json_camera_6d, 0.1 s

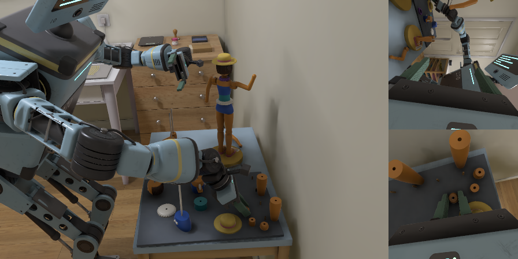R 150 234 1033, 59 70 41, 2 49 -87, 23. L -77 -219 1416, -15 54 -83, -27 -83 -50, 110. Base. Camera 741, -5 -87 -49
{"right": {"position": [0.150, 0.234, 1.033], "rotation": [0.808, -0.523, -0.272, 0.024, 0.491, -0.871], "gripper": 0.023}, "left": {"position": [-0.077, -0.219, 1.416], "rotation": [0.951, -0.148, -0.272, -0.270, -0.826, -0.495], "gripper": 0.110}, "base": [0.000, 0.000, 0.000]}

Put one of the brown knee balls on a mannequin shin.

{"right": {"position": [0.150, 0.233, 1.033], "rotation": [0.808, -0.523, -0.272, 0.024, 0.490, -0.871], "gripper": 0.021}, "left": {"position": [-0.077, -0.219, 1.416], "rotation": [0.951, -0.148, -0.272, -0.270, -0.826, -0.495], "gripper": 0.110}, "base": [0.000, 0.000, 0.000]}
